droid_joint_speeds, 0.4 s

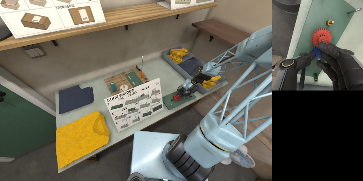R joints 41 29 23 126 -7 25 -67, 561 -160 851, 9 12 -99, 62 77 15, 12, tips 0 -18 176, 30 8 176, 0 17 179, -30 8 176. Torso joints 453. Base. Camera 13 209 1595, 59 5 -81, 9 -100 0

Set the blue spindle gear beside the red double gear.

[0.00, 0.00, 0.00, 0.00, 0.00, 0.00, 0.00, 0.86, 0.000, -0.021, 0.003, 0.000, 0.022, 0.001, 0.000, 0.023, 0.003, 0.000, 0.022, 0.001, 0.000, 0.000, 0.000, 0.000]
